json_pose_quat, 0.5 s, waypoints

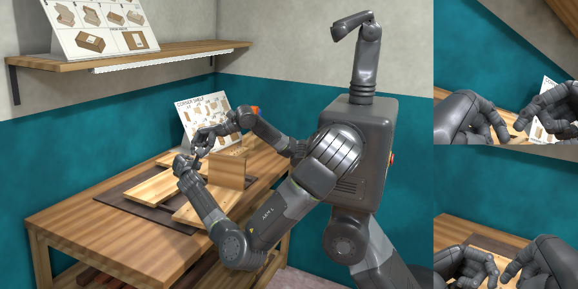R 539 -71 194, 19 48 -86, 98 -1 21, 8, tips 15 30 124, 15 64 126, 6 44 75, -10 41 66, -21 39 60. L 549 -62 167, 4 -97 -24, -98 1 -20, 0, tips 18 -35 106, 20 -53 108, 6 -44 68, -10 -42 61, -21 -40 54. Base. Camera -106 1038 689, 43 -84 -34, -88 -47 3
{"right": {"position": [0.539, -0.071, 0.194], "rotation": [0.103, -0.665, -0.697, -0.248], "gripper": 0.008, "thumb": [0.015, 0.030, 0.124], "index": [0.015, 0.064, 0.126], "middle": [0.006, 0.044, 0.075], "ring": [-0.010, 0.041, 0.066], "little": [-0.021, 0.039, 0.060]}, "left": {"position": [0.549, -0.062, 0.167], "rotation": [0.380, 0.507, -0.600, 0.488], "gripper": 0.000, "thumb": [0.018, -0.035, 0.106], "index": [0.020, -0.053, 0.108], "middle": [0.006, -0.044, 0.068], "ring": [-0.010, -0.042, 0.061], "little": [-0.021, -0.040, 0.054]}, "base": [0.000, 0.000, 0.000]}

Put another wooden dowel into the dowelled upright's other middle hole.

{"right": {"position": [0.539, -0.070, 0.194], "rotation": [0.098, -0.666, -0.698, -0.245], "gripper": 0.004, "thumb": [0.015, 0.034, 0.124], "index": [0.015, 0.060, 0.126], "middle": [0.006, 0.043, 0.074], "little": [-0.021, 0.039, 0.059]}, "left": {"position": [0.548, -0.065, 0.173], "gripper": 0.001, "thumb": [0.017, -0.035, 0.105], "index": [0.019, -0.051, 0.106], "ring": [-0.010, -0.042, 0.060], "little": [-0.021, -0.040, 0.053]}}
